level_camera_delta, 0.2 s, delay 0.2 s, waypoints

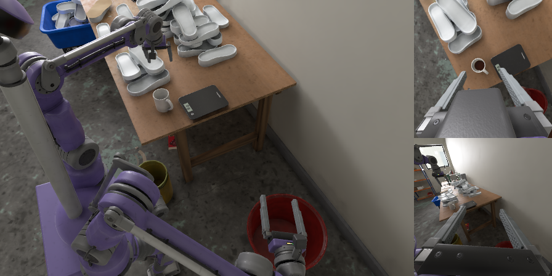R 166 758 336, 2 15 99, 97 23 -5, 80. L -231 793 1005, -4 94 34, 100 1 8, 80. Camera 1775, -3 80 59, 100 4 0

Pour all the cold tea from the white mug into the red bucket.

R500532500500498500500 L500532499499499500500
